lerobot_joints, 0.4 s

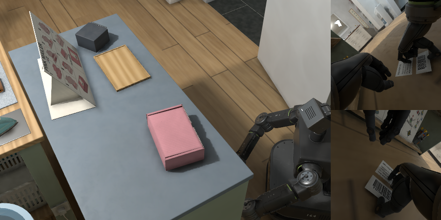R joints 41 24 -82 89 3 -69 86, 503 -62 4, 6 -1 -100, 99 -11 7, 29, tips 13 11 91, 13 68 92, 5 37 63, -8 34 55, -18 33 50. L joints 63 29 -101 74 -60 10 128, 558 16 63, 15 -27 -95, -46 83 -31, 9, tips 13 -28 105, 18 -50 105, 3 -49 106, -10 -50 102, -23 -52 92. Torso joints 21. Base. Camera 454 1265 2089, 17 -64 -75, -98 -21 -5
{"right_j1.pos": 40.8, "right_j2.pos": 24.2, "right_j3.pos": -81.8, "right_j4.pos": 88.5, "right_j5.pos": 3.1, "right_j6.pos": -68.6, "right_j7.pos": 85.7, "right_grip.pos": 35, "right_thumb_x.pos": 13.2, "right_thumb_y.pos": 10.9, "right_thumb_z.pos": 91.0, "right_index_x.pos": 12.9, "right_index_y.pos": 67.6, "right_index_z.pos": 91.6, "right_middle_x.pos": 5.1, "right_middle_y.pos": 36.5, "right_middle_z.pos": 62.6, "right_ring_x.pos": -7.9, "right_ring_y.pos": 33.9, "right_ring_z.pos": 55.2, "right_little_x.pos": -17.9, "right_little_y.pos": 32.8, "right_little_z.pos": 49.9, "left_j1.pos": 63.3, "left_j2.pos": 28.6, "left_j3.pos": -100.8, "left_j4.pos": 73.7, "left_j5.pos": -60.3, "left_j6.pos": 10.1, "left_j7.pos": 127.6, "left_grip.pos": 11, "left_thumb_x.pos": 12.7, "left_thumb_y.pos": -28.3, "left_thumb_z.pos": 105.0, "left_index_x.pos": 17.5, "left_index_y.pos": -49.7, "left_index_z.pos": 105.2, "left_middle_x.pos": 3.2, "left_middle_y.pos": -49.4, "left_middle_z.pos": 105.6, "left_ring_x.pos": -10.5, "left_ring_y.pos": -50.0, "left_ring_z.pos": 102.0, "left_little_x.pos": -23.4, "left_little_y.pos": -51.6, "left_little_z.pos": 91.8, "t1.pos": 21.2, "forward.pos": 0.0, "left.pos": 0.0, "turn_left.pos": 0.0}

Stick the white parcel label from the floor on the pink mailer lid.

{"right_j1.pos": 41.4, "right_j2.pos": 24.3, "right_j3.pos": -81.5, "right_j4.pos": 88.4, "right_j5.pos": 3.4, "right_j6.pos": -68.5, "right_j7.pos": 85.2, "right_grip.pos": 17, "right_thumb_x.pos": 10.5, "right_thumb_y.pos": 15.4, "right_thumb_z.pos": 86.6, "right_index_x.pos": 12.5, "right_index_y.pos": 67.7, "right_index_z.pos": 91.6, "right_middle_x.pos": 5.1, "right_middle_y.pos": 36.6, "right_middle_z.pos": 62.7, "right_ring_x.pos": -7.9, "right_ring_y.pos": 33.9, "right_ring_z.pos": 55.3, "right_little_x.pos": -17.7, "right_little_y.pos": 33.2, "right_little_z.pos": 49.6, "left_j1.pos": 63.3, "left_j2.pos": 28.7, "left_j3.pos": -100.9, "left_j4.pos": 73.7, "left_j5.pos": -60.3, "left_j6.pos": 10.0, "left_j7.pos": 127.6, "left_grip.pos": 11, "left_thumb_x.pos": 12.4, "left_thumb_y.pos": -27.7, "left_thumb_z.pos": 105.0, "left_index_x.pos": 17.5, "left_index_y.pos": -49.7, "left_index_z.pos": 105.0, "left_middle_x.pos": 4.0, "left_middle_y.pos": -49.9, "left_middle_z.pos": 105.1, "left_ring_x.pos": -10.5, "left_ring_y.pos": -50.3, "left_ring_z.pos": 102.0, "left_little_x.pos": -23.2, "left_little_y.pos": -52.3, "left_little_z.pos": 91.8, "t1.pos": 21.2, "forward.pos": 0.2, "left.pos": 0.0, "turn_left.pos": 0.0}
